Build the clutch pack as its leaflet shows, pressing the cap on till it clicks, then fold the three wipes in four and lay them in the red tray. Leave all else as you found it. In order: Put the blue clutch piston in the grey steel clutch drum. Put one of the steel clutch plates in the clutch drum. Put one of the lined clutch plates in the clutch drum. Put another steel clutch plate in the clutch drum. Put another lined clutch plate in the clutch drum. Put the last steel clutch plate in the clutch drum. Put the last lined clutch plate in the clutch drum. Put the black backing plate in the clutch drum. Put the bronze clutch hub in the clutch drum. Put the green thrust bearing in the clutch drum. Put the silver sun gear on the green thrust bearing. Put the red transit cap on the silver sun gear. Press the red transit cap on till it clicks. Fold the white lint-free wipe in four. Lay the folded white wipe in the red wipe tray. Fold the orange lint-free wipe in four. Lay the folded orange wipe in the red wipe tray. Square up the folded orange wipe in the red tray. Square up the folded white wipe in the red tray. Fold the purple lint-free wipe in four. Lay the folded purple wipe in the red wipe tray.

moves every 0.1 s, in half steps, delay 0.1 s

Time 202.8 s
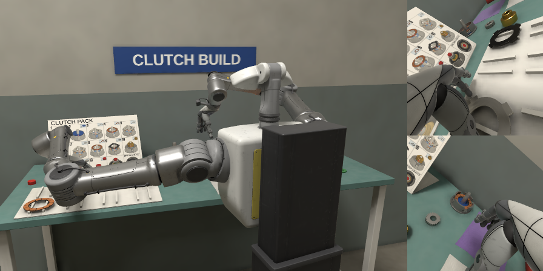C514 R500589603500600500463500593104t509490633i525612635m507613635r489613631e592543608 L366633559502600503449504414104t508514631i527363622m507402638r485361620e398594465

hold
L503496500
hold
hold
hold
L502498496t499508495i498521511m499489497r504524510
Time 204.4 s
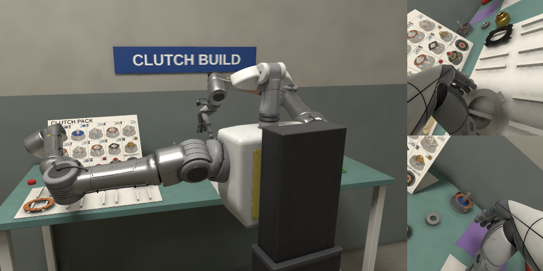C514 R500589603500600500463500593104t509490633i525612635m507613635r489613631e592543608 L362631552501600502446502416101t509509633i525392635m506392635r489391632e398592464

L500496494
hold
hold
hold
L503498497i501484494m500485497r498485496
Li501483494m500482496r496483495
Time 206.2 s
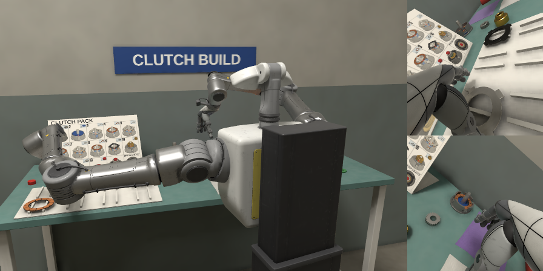C514 R500589603500600500463500593104t509490633i525612635m507613635r489613631e592543608 L362631552501600502446502416104t509506633i527359618m506357628r484356617e398591464

L503502497
L503504497499500501500
L503508497
L503510497
L503512497
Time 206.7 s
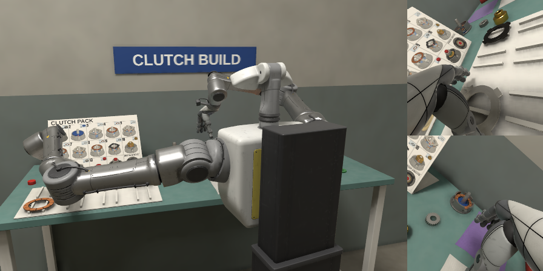C514 R500589603500600500463500593104t509490633i525612635m507613635r489613631e592543608 L362633551501600501446501416104t509506633i527359618m506357628r484356617e398592464

L503512497e498502507
L503510500
L504506502
L508506506
L510502510
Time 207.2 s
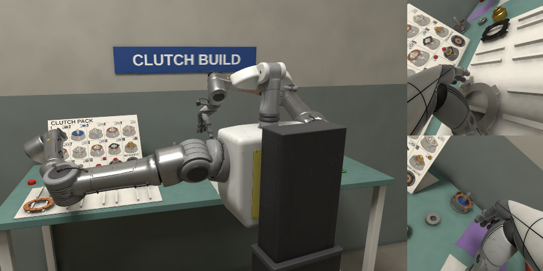C514 R500589603500600500463500593104t509490633i525612635m507613635r489613631e592543608 L362637552501600501446501416104t509507633i527359618m506357628r484356617e398593464

L512500513
L512498513
L511498512
L510498510
L510498507
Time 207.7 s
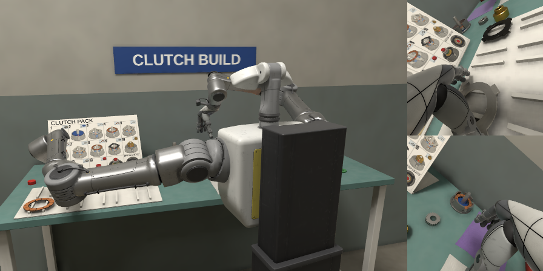C514 R500589603500600500463500593104t509490633i525612635m507613635r489613631e592543608 L364637555501600501446501416104t509507633i527359618m506357628r484356617e398594465

L508498506
L507498504
hold
hold
hold
Lm500516507
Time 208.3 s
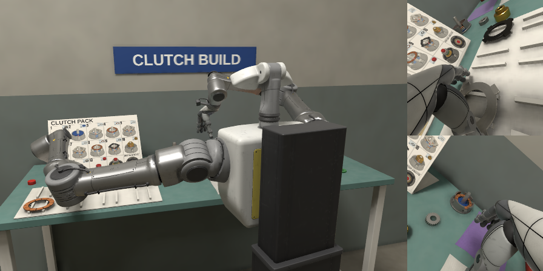C514 R500589603500600500463500593104t509490633i525612635m507613635r489613631e592543608 L365637557501600501446501416104t509507633i527359618m506357628r484356617e398594466

Lm501518508
Lm501518507
Lm501518505
Lm501518505
Lm502518504
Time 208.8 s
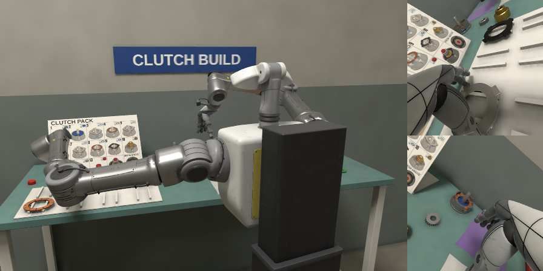C514 R500589603500600500463500593104t509490633i525612635m507613635r489613631e592543608 L365637557501600501446501416104t509511632i527359618m507374635r484356617e398594466

Lm501518504
Lm501518503
Lm500516503
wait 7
L501496499
L501494499
L503490497
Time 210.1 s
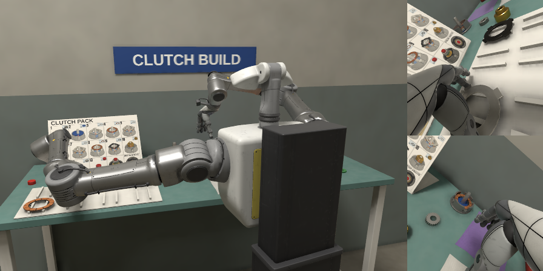C514 R500589603500600500463500593104t509490633i525612635m507613635r489613631e592543608 L365637557501600501446502416104t508516630i527359618m509380636r484356617e398595466

L503484497
L504482499
L503482500
L503484500
hold
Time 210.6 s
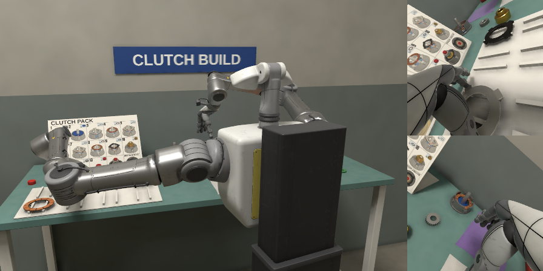C514 R500589603500600500463500593104t509490633i525612635m507613635r489613631e592543608 L365634557501600501446501416104t508516630i527359618m509381637r484356617e398593466

L504492499
hold
hold
hold
L504490499
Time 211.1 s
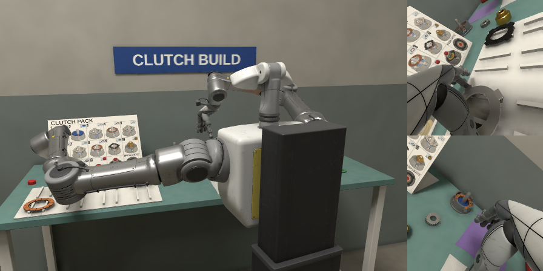C514 R500589603500600500463500593104t509490633i525612635m507613635r489613631e592543608 L365633557501600501446501416104t508516630i527359618m509381637r484356617e398593466

L506482500
L510468502
L514456503
L525444506
L539438512
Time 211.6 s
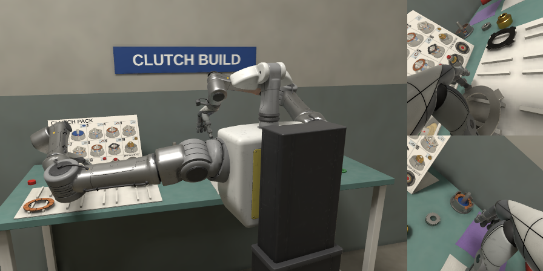C514 R500589603500600500463500593104t509490633i525612635m507613635r489613631e592543608 L367627557501600501446501416104t508516630i527359618m509381637r484356617e397589466

L559444521
L573456527
L581470533
L584478536e498498516
L585484537e500504517
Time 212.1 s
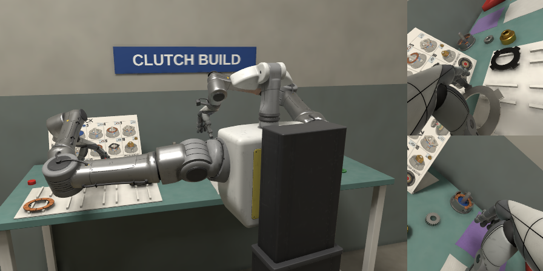C514 R500589603500600500463500593104t509490633i525612635m507613635r489613631e592543608 L382616564500600501446500416104t508516630i527359618m509381637r484356617e397587466

L585484537e499506525
L587488539
L585488540
L584488544
L581488547501500499500
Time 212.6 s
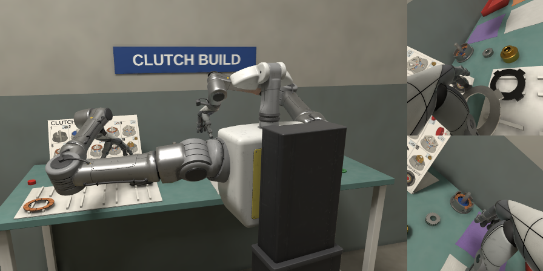C514 R500589603500600500463500593104t509490633i525612635m507613635r489613631e592543608 L404613574500600500446500416104t508516630i527359618m509381637r484356617e397588471

L578492550
L577492551503498497500
L575492555
L572492558501498499500
L568492562500498497500
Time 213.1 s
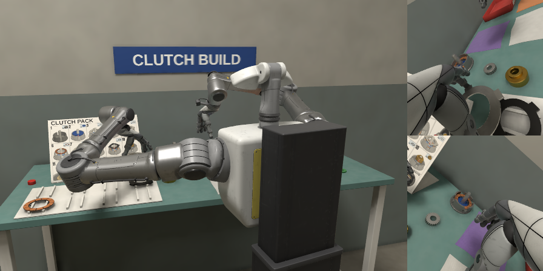C514 R500589603500600500463500593104t509490633i525612635m507613635r489613631e592543608 L424611588502600501447502415104t508516630i527359618m509381637r484356617e399592486

L566494567502498496500
L563494569503498497500
L559494571
L553494573503498500500
L549496578501498499500
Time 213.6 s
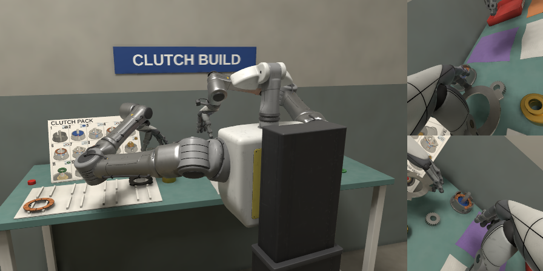C514 R500589603500600500463500593104t509490633i525612635m507613635r489613631e592543608 L441611606504600501448502414104t508516630i527359618m509381637r484356617e405594507

L542496582
L536494584503498500500
L529494586
L526496585
L525498587503500500500
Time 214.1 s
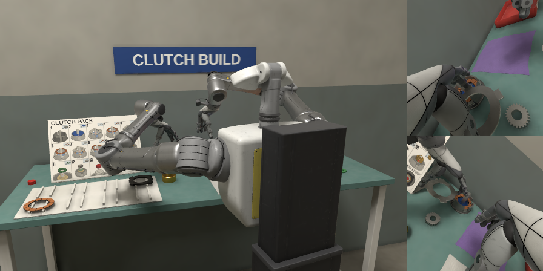C514 R500589603500600500463500593104t509490633i525612635m507613635r489613631e592543608 L452610631505600500450503414104t508516630i527359618m509381637r484356617e419592532

L523498588
L521496588
L521496588
L521504585
L519518575
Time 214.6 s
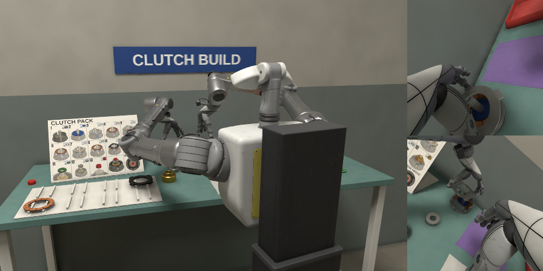C514 R500589603500600500463500593104t509490633i525612635m507613635r489613631e592543608 L458610655506600500449503414104t508516630i527359618m509381637r484356617e439584552

L510542546
L504562516
L496562498
L497548494
L500530494
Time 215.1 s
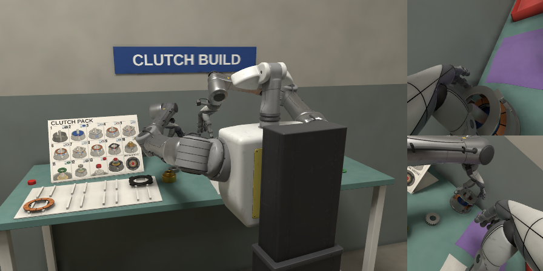C514 R500589603500600500463500593104t509490633i525612635m507613635r489613631e592543608 L460623664505600501450503414104t508516630i527359618m509381637r484356617e446588556

L503514497
L503506497
L502502496
L502500496
hold
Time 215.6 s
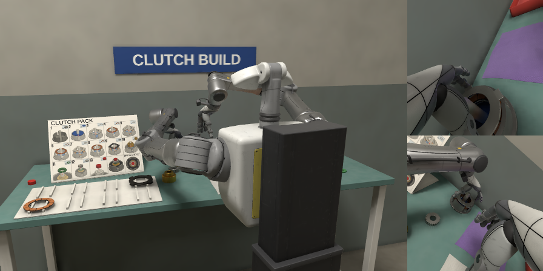C514 R500589603500600500463500593104t509490633i525612635m507613635r489613631e592543608 L460627664505600501450504414104t508516630i527359618m509381637r484356617e446590556

hold
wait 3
L500496494
hold
hold
hold
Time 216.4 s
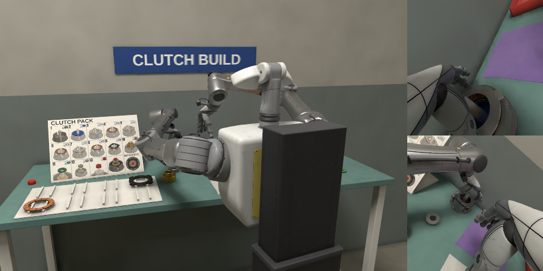C514 R500589603500600500463500593104t509490633i525612635m507613635r489613631e592543608 L460627664505600501450504414104t508516630i527359618m509381637r484356617e445590555

L500496497
hold
L500498497
L500500497
L502502496
L502502496
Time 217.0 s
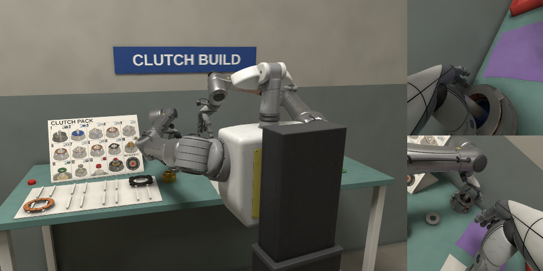C514 R500589603500600500463500593104t509490633i525612635m507613635r489613631e592543608 L459627664505600501450504414104t508516630i527359618m509381637r484356617e446590556

L502502496
L503502497
L503504497
L502506496
L500508494
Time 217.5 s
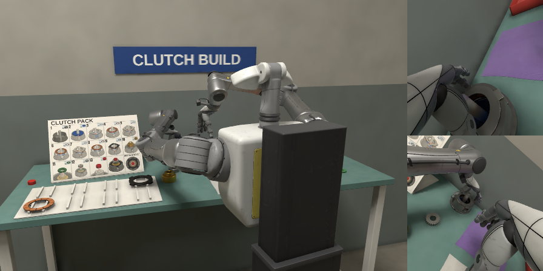C514 R500589603500600500463500593104t509490633i525612635m507613635r489613631e592543608 L460629664505600501450504414104t508516630i527359618m509381637r484356617e446591556

L502506496
L502504496
L502502496
hold
hold
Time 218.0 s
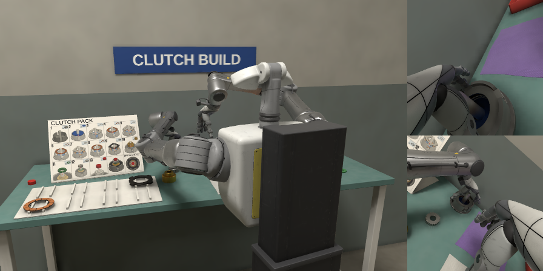C514 R500589603500600500463500593104t509490633i525612635m507613635r489613631e592543608 L460631664505600501450504414104t508516630i527359618m509381637r484356617e446592555

hold
Lt501495502m500507501
Lt500499500m500500501
Lt500501500m500499500r500499499
Lt500501500i500499499
L502498496500498500500t500502499i500498498m500499498r500498498
Lt500503498r500499499
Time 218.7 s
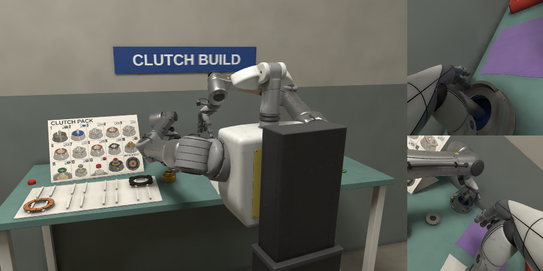C514 R500589603500600500463500593104t509490633i525612635m507613635r489613631e592543608 L460631664505600501450504414104t508518630i527359618m509379637r484356616e446592555

Lt500506495i499499498m500495496r501499498
Lt499511492i499504501m499492492r503500497
Lt499511493i498507504m498491491r504506501
Li499508504m498493490
Li499506504r502509504
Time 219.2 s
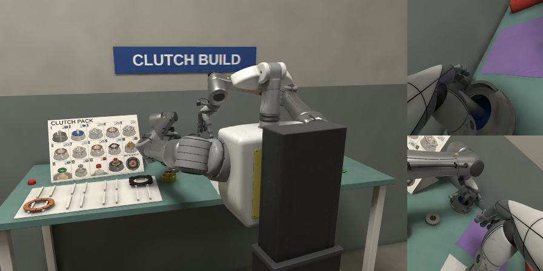C514 R500589603500600500463500593104t509490633i525612635m507613635r489613631e592543608 L459631664505600501450504413104t507527625i526361618m508372628r487356614e446592555

Li500504502m500498497r501507503
Lt500500501r501506502
Lt500500502r500503501
Li500501500
hold
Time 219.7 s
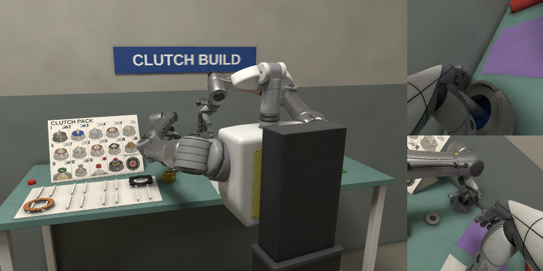C514 R500589603500600500463500593104t509490633i525612635m507613635r489613631e592543608 L459631664505600501450504413104t506530623i525368622m507368622r489367618e446592555

hold
L503490497
L503482497
L502468496
L502452496
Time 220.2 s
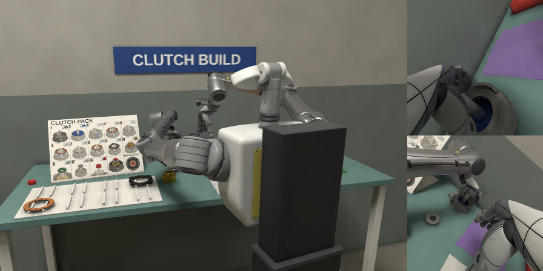C514 R500589603500600500463500593104t509490633i525612635m507613635r489613631e592543608 L460629664505600501450504413104t506531623i525369622m507368622r488367618e446591555

L502434496e503456509
L502422493
L496422476
L493432452
L486460428500500503500
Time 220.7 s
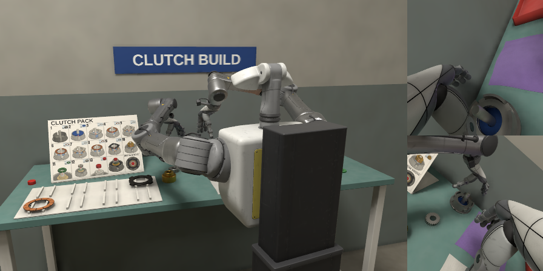C514 R500589603500600500463500593104t509490633i525612635m507613635r489613631e592543608 L459612661504600502450504413104t506531623i525369622m507368622r488367618e443583555

L482488415
L487500440
hold
L503500497497502500500
hold
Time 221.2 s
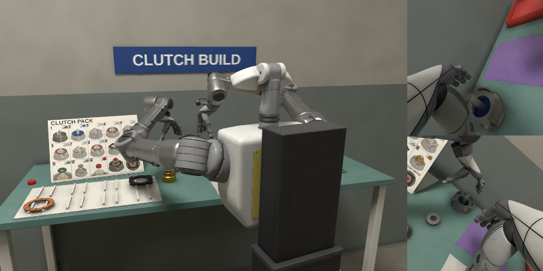C514 R500589603500600500463500593104t509490633i525612635m507613635r489613631e592543608 L456609648503600502450503413104t506531623i525369622m507368622r488367618e429587544

hold
L492498457t500499501i500501501m499502502r500502501
L485498418499500501500t501494503i500504504m499506505r500505504
L478500399t501491503i500508506m500509506r500508507
L477500400499500501500t501489504i500510507m500511507r500510508
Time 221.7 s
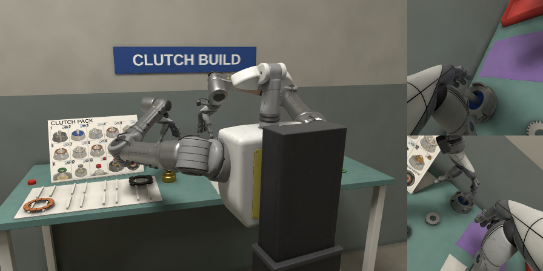C514 R500589603500600500463500593104t509490633i525612635m507613635r489613631e592543608 L453609635502600502450502413104t507526625i525372625m506373627r489372622e420591534

L474500403497496503500i500511507m500511507r500511507
L468500406496494501500i500511507m500511506r500511506
L461502407497492500500t500498500i500511506m500511504r500511504e452502415
L454502411497488500500t500497501i500512503m500511502r500511502
L448502414497484500500t501494504i500512502m500511501r500511501
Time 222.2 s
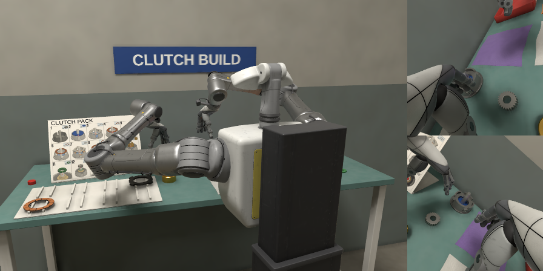C514 R500589603500600500463500593104t509490633i525612635m507613635r489613631e592543608 L443609610500600501456501410104t508516629i525390636m506391635r489390631e406593511

L445504420497482500500t501492504i500510500m500505500r500506500
L440504422500480500500t501490503i500503500m500505500r500505500
L437504425500478500500t502489502i500502500m500503500r500504500
L434504425499478499500t501493501m500503500r500503500
L434502428497480500500t501495500
